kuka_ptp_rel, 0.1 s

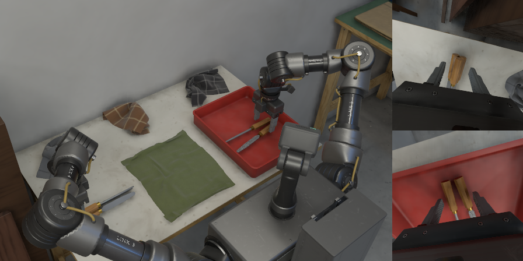R joints 144 44 -134 117 -71 31 65, 448 -354 36, 0 1 -100, -100 2 0, 70. L joints 141 43 -131 106 -79 33 51, 482 377 62, 1 0 -100, 100 -2 1, 56. Torso joints 454. Base. Camera -387 659 1212, 56 -46 -69, -61 -79 3

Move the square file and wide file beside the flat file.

R: PTP_REL {A1 -0.46, A2 0.31, A3 -0.10, A4 0.22, A5 0.19, A6 -0.65, A7 0.03}
L: PTP_REL {A1 0.03, A2 0.00, A3 0.02, A4 0.05, A5 -0.01, A6 0.00, A7 0.05}
